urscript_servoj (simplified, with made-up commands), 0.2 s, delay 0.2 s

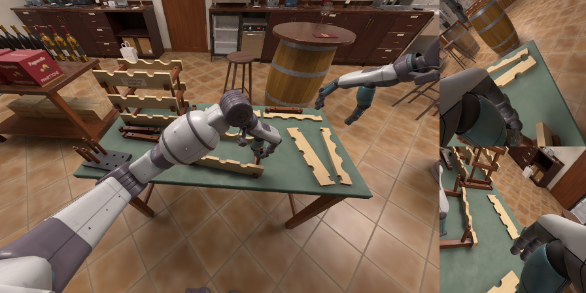R joints 119 77 -86 112 96 -58 -5, 668 -356 275, 0 0 -100, 77 64 1, 84, tips 21 5 153, 30 110 155, 6 110 154. L joints 71 20 -51 114 58 -82 -8, 584 -132 117, 4 -2 -100, -21 98 -3, 0, tips 22 -45 153, 30 -60 153, 6 -71 155. Torso joints 443. Base. Head 5 50. Camera 210 7 593, 64 5 -77, 8 -100 0
right: servoj([2.0778, 1.3480, -1.5022, 1.9567, 1.6756, -1.0174, -0.0916])
right: rq_move(74)
right: set_thumb([0.021, 0.005, 0.153])
right: set_index([0.030, 0.110, 0.155])
right: set_middle([0.006, 0.110, 0.154])
left: servoj([1.2409, 0.3458, -0.8940, 1.9977, 1.0082, -1.4255, -0.1462])
left: rq_move(254)
left: set_thumb([0.022, -0.045, 0.153])
left: set_index([0.030, -0.060, 0.153])
left: set_middle([0.006, -0.071, 0.155])
set_torso([0.443])
set_base([0.000, 0.000, 0.0000])
set_head([0.0835, 0.8737])

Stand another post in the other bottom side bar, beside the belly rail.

right: servoj([2.0679, 1.3353, -1.5050, 1.9400, 1.6655, -1.0074, -0.0875])
right: rq_move(80)
right: set_thumb([0.021, 0.008, 0.153])
right: set_index([0.030, 0.109, 0.155])
right: set_middle([0.006, 0.108, 0.154])
left: servoj([1.2393, 0.3458, -0.8949, 1.9933, 1.0086, -1.4229, -0.1502])
left: rq_move(255)
left: set_thumb([0.020, -0.053, 0.151])
left: set_index([0.029, -0.057, 0.152])
left: set_middle([0.006, -0.064, 0.152])
set_base([0.000, 0.000, -0.0002])
set_head([0.0823, 0.8729])
